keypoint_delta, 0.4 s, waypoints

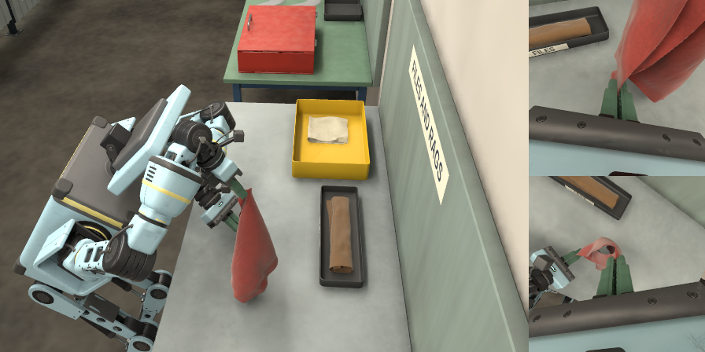R -81 883 960, 48 88 3, 56 -28 -78, 2. L -91 1124 1052, 68 63 -37, -55 11 -83, 3. Base. Camera 1276, -2 65 76, 100 3 0

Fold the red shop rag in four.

R499502506497502498507496496 L505467538485518509484515498 B500500500
